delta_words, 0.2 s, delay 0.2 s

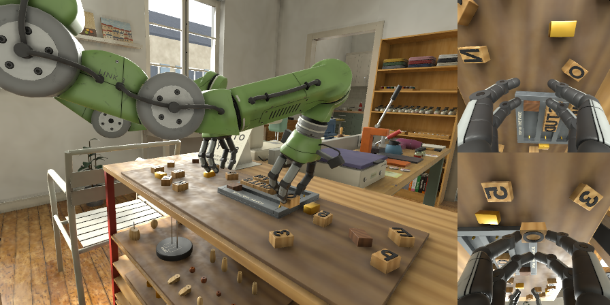R 138 205 566, -21 95 22, -72 0 -69, 34, tips 19 -25 147, 18 25 147, -18 8 141, -18 -8 141. L -23 212 788, 10 99 -9, 70 -1 71, 43, tips 18 29 146, 18 -30 147, -18 -29 146, -18 29 146. Base. Camera 285, 1 20 98, 100 -3 0

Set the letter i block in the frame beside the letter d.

R left 44 away 69 cw 1 close 15t499514495i501480493m500500500r500500500 L left 98 away 55 tipnear 3 ccw 1 tipright 3 close 1t500500500i500500500m500500500r500500500 B500500500
